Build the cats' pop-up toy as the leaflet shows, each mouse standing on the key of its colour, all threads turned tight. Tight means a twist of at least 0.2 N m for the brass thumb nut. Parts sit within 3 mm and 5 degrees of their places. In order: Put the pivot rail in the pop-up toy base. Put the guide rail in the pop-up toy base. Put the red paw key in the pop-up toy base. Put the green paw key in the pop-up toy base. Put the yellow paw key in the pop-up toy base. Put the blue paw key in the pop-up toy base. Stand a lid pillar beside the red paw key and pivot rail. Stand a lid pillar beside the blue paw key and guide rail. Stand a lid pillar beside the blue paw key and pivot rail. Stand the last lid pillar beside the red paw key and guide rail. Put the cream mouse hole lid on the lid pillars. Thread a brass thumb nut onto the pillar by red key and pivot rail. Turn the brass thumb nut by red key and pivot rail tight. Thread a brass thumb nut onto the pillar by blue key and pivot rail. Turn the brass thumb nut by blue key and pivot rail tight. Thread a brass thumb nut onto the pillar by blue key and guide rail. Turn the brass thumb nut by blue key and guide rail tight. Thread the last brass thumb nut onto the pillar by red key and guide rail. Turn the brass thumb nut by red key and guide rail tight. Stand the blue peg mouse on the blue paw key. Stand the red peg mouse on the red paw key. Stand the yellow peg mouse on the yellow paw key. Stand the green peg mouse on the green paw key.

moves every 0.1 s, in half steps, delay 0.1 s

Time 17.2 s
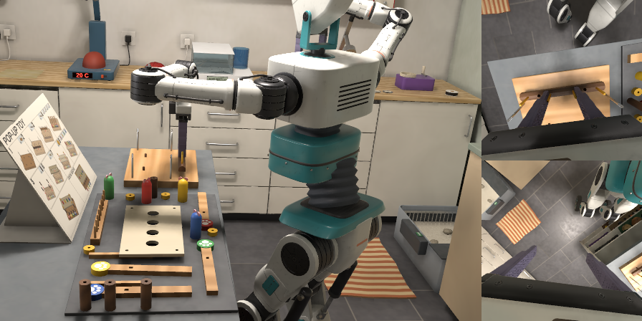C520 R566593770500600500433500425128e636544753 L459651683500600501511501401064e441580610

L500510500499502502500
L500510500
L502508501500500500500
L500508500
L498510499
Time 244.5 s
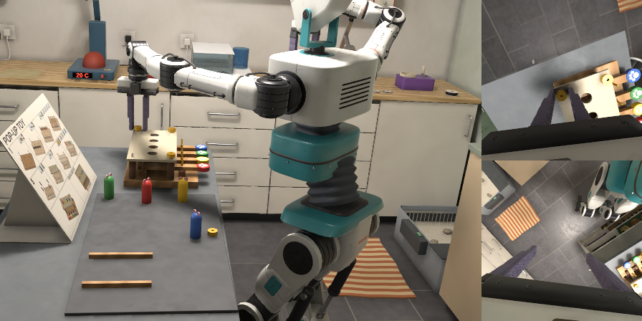C520 R560593770500600500437500422128e631544757 L419643711501600500600499501035e455579646

L500500500500384500500
L500500500498382499500
L500500500500382500500
L500500500500384500500
L500500500500384500500
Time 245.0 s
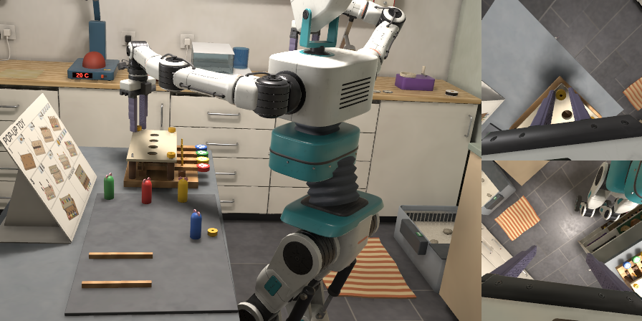C520 R560593770500600500437500422128e631544757 L419643711500600501543499590035e455579645

L500500500500382500500
L500500500500382500500
L501500498500384500500
L501500498498384499500
L498500499498382499500
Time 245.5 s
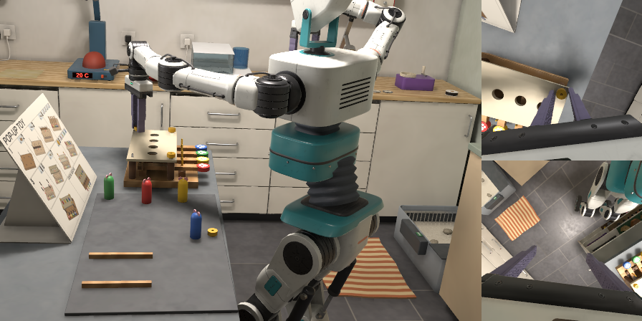C520 R560593770500600500437500422128e631544757 L419643711500600501438500578035e454579644

L500500500500382500500
L500500500499384502500
L500500500500392500500
L502500501500432500500
L500500500500476500500
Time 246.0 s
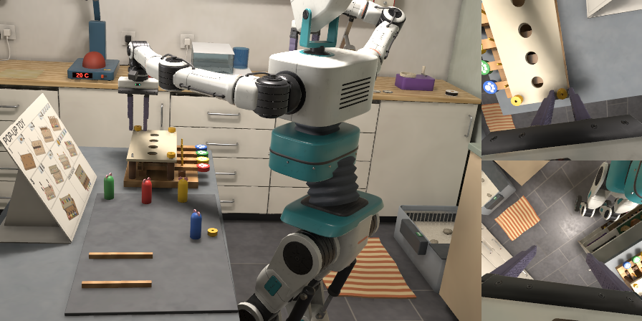C520 R560593770500600500437500422128e631544757 L419643711500600500401500485035e455579645

hold
hold
L500500500500500500465
hold
hold
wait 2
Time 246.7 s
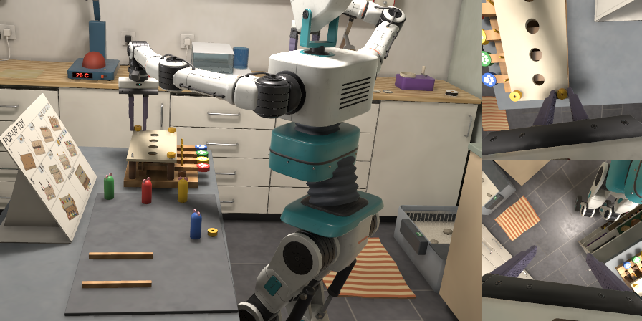C520 R560593770500600500437500422128e631544757 L419643711499600500402499480025e455579645

hold
L503500500500510500500
L503500500498550499500
L503500500498594499500
L503502500500614500500
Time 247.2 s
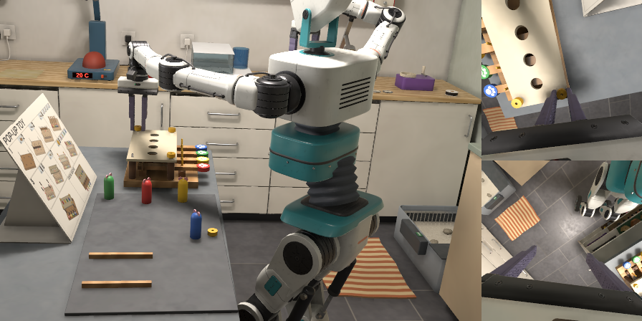C520 R560593770500600500437500422128e631544757 L419643711500600500400500506025e455579645

L501502498501618498500
L501500498500618500500
L501500498500618500500
L501500498500618500500
L500500500500618500500
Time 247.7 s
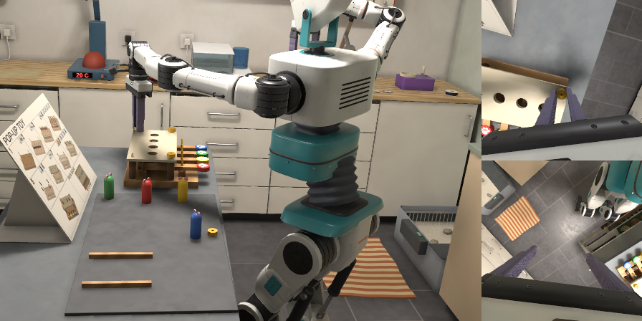C520 R560593770500600500437500422128e631544757 L419643711500600500462500593025e454579644

L500500500500618500500
L498500499500616500500
L498502499500616500500
L499502502500618500500
L499502502500618500500
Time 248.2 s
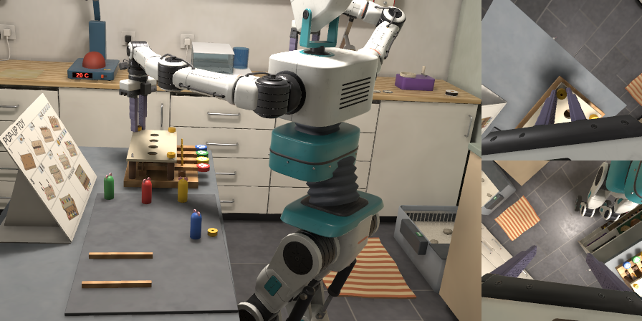C520 R560593770500600500437500422128e631544757 L419643711500600500567500574025e454579644

L499502502500616500500
L499502502500616500500
L499502502500618500500
L500502503500618500500
L500502503500618500500
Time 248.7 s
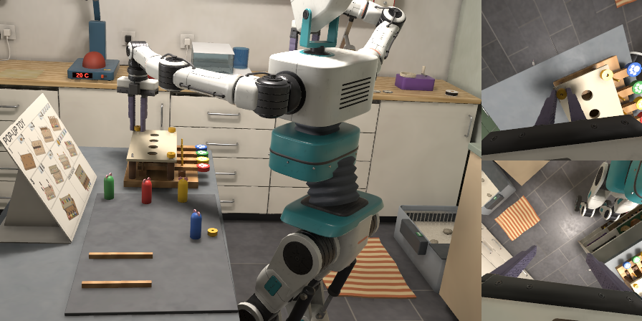C520 R560593770500600500437500422128e631544757 L419643710500600500596500472025e455579645

L500502503500618500500
L500502503500616500500
L500502503500616500500
L502502504500618500500
L503502502500618500500
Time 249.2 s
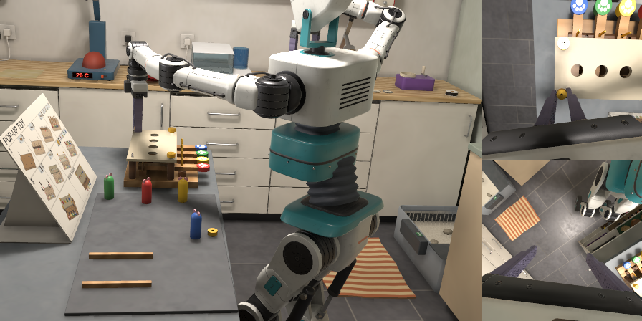C520 R560593770500600500437500422128e631544757 L418643711500600500517500401025e455579645

L503502502500618500500
L503502502498618499500
L503502502498610499500
L502502501500568500500
hold
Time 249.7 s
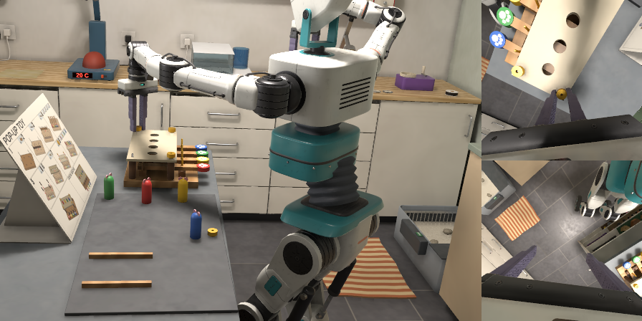C520 R560593770500600500437500422128e631544757 L418643711500600500423500436025e455579645

hold
hold
L502500501498500499510
hold
hold
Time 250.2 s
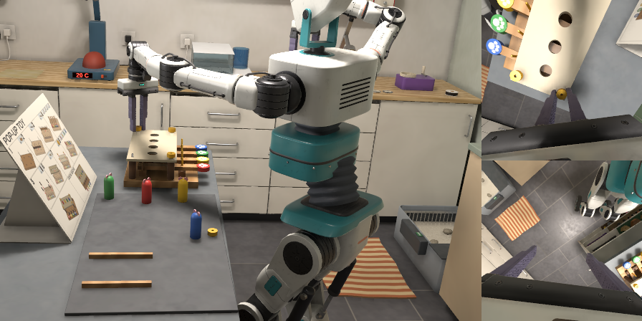C520 R560593770500600500437500422128e631544757 L418643711500600499420500440025e455579646

hold
hold
hold
L498500499502472501500
L498500499502426501500
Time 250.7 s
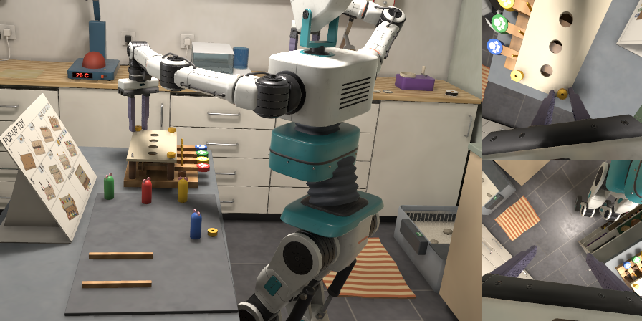C520 R560593770500600500437500422128e631544757 L419643711500600499422500437035e455579646

L500500497500394500500
L501500498500384500500
L500500500500382500500
L500500500500382500500
L500500500500384500500
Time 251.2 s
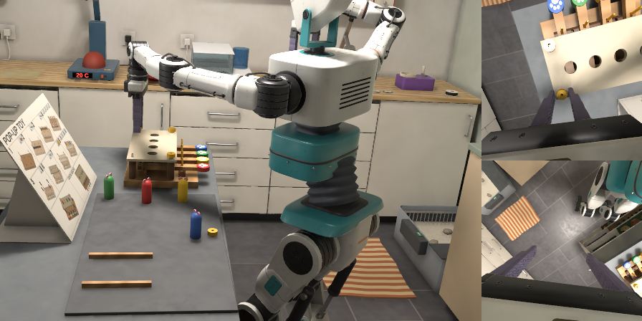C520 R560593770500600500437500422128e631544757 L419643711500600499513499401035e455579645

L500500500500384500500
L500500500500382500500
L501500498500382500500
L501500498502384501500
L500500500502384501500
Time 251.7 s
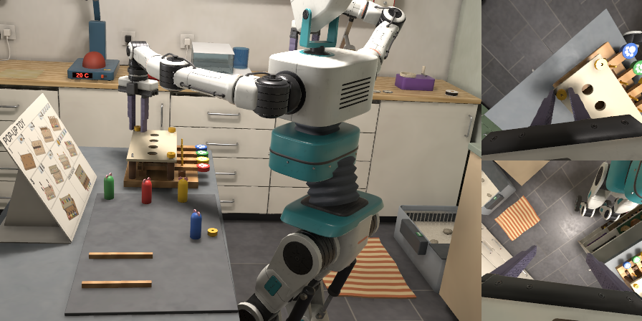C520 R560593770500600500437500422128e631544757 L419643711500600499595499468035e455579646

L502500501500382500500
L502500501500382500500
L500502500500384500500
L500500500500384500500
L499500502500382500500
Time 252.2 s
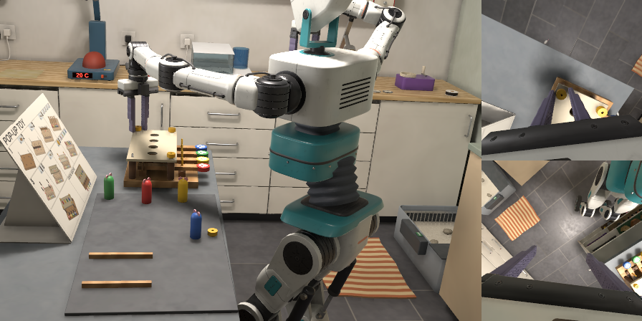C520 R560593770500600500437500422128e631544757 L419643711501600500570500571035e455579645

L499500502500382500500
L500500500500384500500
L500500500500384500500
L500500500499382502500
L500500500499382502500
